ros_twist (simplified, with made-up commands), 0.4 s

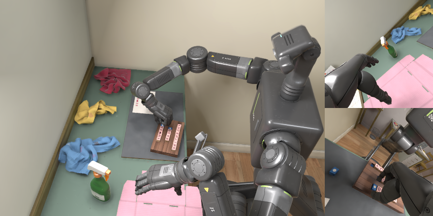R 449 -111 56, -6 0 -100, -100 0 6, 20, tips 16 21 125, 15 69 126, 6 43 74, -10 40 66, -22 39 60. L 377 350 276, 0 0 -100, -100 0 0, 96, tips 15 12 123, 21 -106 124, 4 -106 125, -13 -107 122, -28 -104 102. Base. Camera 337 762 1014, 10 -71 -70, -97 -22 8

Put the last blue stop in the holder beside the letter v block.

right_twist: {linear: {x: 0.011, y: -0.109, z: 0.042}, angular: {x: 0.00, y: -0.04, z: 0.02}}
right_gripper: {position: 0.016}
right_thumb: {thumb_x: 0.000, thumb_y: 0.000, thumb_z: 0.000}
right_index: {index_x: 0.000, index_y: 0.000, index_z: 0.000}
right_middle: {middle_x: 0.000, middle_y: 0.000, middle_z: 0.000}
right_ring: {ring_x: 0.000, ring_y: 0.000, ring_z: 0.000}
right_little: {little_x: 0.000, little_y: 0.000, little_z: 0.000}
left_twist: {linear: {x: 0.000, y: 0.000, z: 0.000}, angular: {x: 0.00, y: 0.00, z: 0.00}}
left_gripper: {position: 0.096}
left_thumb: {thumb_x: 0.000, thumb_y: 0.000, thumb_z: 0.000}
left_index: {index_x: 0.000, index_y: 0.000, index_z: 0.000}
left_middle: {middle_x: 0.000, middle_y: 0.000, middle_z: 0.000}
left_ring: {ring_x: 0.000, ring_y: 0.000, ring_z: 0.000}
left_little: {little_x: 0.000, little_y: 0.000, little_z: 0.000}
cmd_vel: {linear: {x: 0.000, y: 0.000}, angular: {z: 0.000}}
